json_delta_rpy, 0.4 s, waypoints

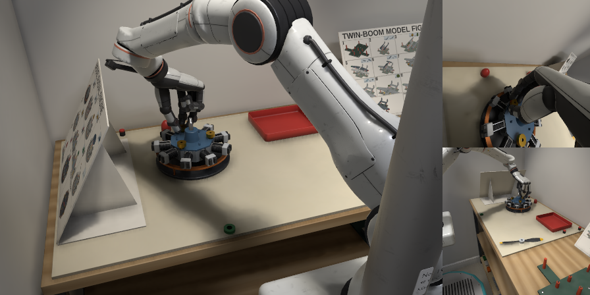R 747 198 100, -8 -6 -99, 64 -77 0, 12, tips 21 51 176, 34 84 177, 9 86 177, -14 58 85, -30 57 77. Base. Camera -248 370 628, 82 -24 -52, -29 -96 -2

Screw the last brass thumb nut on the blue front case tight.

{"arm": {"position": {"x": 1.9, "y": -0.4, "z": 0.8}, "rotation": {"roll": 0.0, "pitch": -0.2, "yaw": -22.6}, "grip": 0.00, "thumb": {"thumb_x": 3.1, "thumb_y": 29.1, "thumb_z": -11.1}, "index": {"index_x": -3.0, "index_y": -14.7, "index_z": -5.1}, "middle": {"middle_x": -0.4, "middle_y": -12.7, "middle_z": -5.4}, "ring": {"ring_x": -1.0, "ring_y": 1.0, "ring_z": -4.0}, "little": {"little_x": -0.4, "little_y": 1.4, "little_z": -4.2}}, "base": {"forward": -0.1, "left": -0.2, "turn_left": 0.0}}
